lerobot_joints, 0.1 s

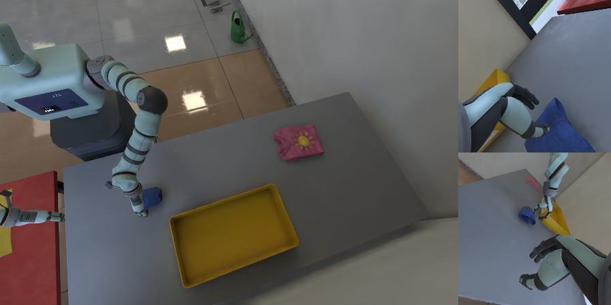R joints 98 64 -94 103 123 -41 -12, 514 -106 133, 0 1 -100, 34 94 1, 34, tips 12 16 104, 18 62 105, 4 63 105. L joints 111 59 -121 105 77 -49 101, 554 197 73, -12 -1 -99, -99 -4 12, 39, tips 12 -13 104, 18 -65 105, 3 -65 105. Torso joints 215. Base. Camera 787 464 998, -36 16 -92, 31 95 4
{"right_j1.pos": 98.5, "right_j2.pos": 64.0, "right_j3.pos": -94.2, "right_j4.pos": 102.9, "right_j5.pos": 122.5, "right_j6.pos": -41.2, "right_j7.pos": -11.5, "right_grip.pos": 42, "right_thumb_x.pos": 12.3, "right_thumb_y.pos": 16.1, "right_thumb_z.pos": 104.2, "right_index_x.pos": 17.9, "right_index_y.pos": 62.0, "right_index_z.pos": 105.1, "right_middle_x.pos": 3.6, "right_middle_y.pos": 62.7, "right_middle_z.pos": 105.1, "left_j1.pos": 111.3, "left_j2.pos": 58.5, "left_j3.pos": -121.1, "left_j4.pos": 104.5, "left_j5.pos": 76.7, "left_j6.pos": -49.0, "left_j7.pos": 100.5, "left_grip.pos": 49, "left_thumb_x.pos": 12.1, "left_thumb_y.pos": -13.5, "left_thumb_z.pos": 104.4, "left_index_x.pos": 17.7, "left_index_y.pos": -65.2, "left_index_z.pos": 105.4, "left_middle_x.pos": 3.0, "left_middle_y.pos": -65.5, "left_middle_z.pos": 105.3, "t1.pos": 215.3, "forward.pos": 0.0, "left.pos": 0.0, "turn_left.pos": 0.0}

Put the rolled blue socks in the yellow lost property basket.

{"right_j1.pos": 98.4, "right_j2.pos": 64.0, "right_j3.pos": -94.2, "right_j4.pos": 102.9, "right_j5.pos": 122.5, "right_j6.pos": -41.2, "right_j7.pos": -11.5, "right_grip.pos": 42, "right_thumb_x.pos": 12.4, "right_thumb_y.pos": 15.8, "right_thumb_z.pos": 104.2, "right_index_x.pos": 17.9, "right_index_y.pos": 61.2, "right_index_z.pos": 105.1, "right_middle_x.pos": 3.6, "right_middle_y.pos": 62.7, "right_middle_z.pos": 105.0, "left_j1.pos": 113.4, "left_j2.pos": 61.1, "left_j3.pos": -120.5, "left_j4.pos": 108.7, "left_j5.pos": 72.8, "left_j6.pos": -51.9, "left_j7.pos": 105.1, "left_grip.pos": 54, "left_thumb_x.pos": 13.1, "left_thumb_y.pos": -12.5, "left_thumb_z.pos": 104.4, "left_index_x.pos": 17.7, "left_index_y.pos": -66.2, "left_index_z.pos": 105.4, "left_middle_x.pos": 3.0, "left_middle_y.pos": -66.5, "left_middle_z.pos": 105.3, "t1.pos": 215.3, "forward.pos": 0.0, "left.pos": -0.1, "turn_left.pos": 0.0}
